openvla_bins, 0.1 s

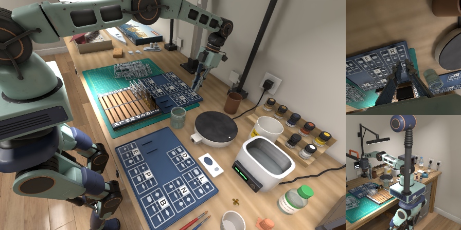R 115 -143 854, -32 79 52, 51 60 -61, 14. Base. Camera 1338, 6 -73 -68

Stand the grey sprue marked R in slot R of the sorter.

124 130 137 128 128 128 26 128 128 128
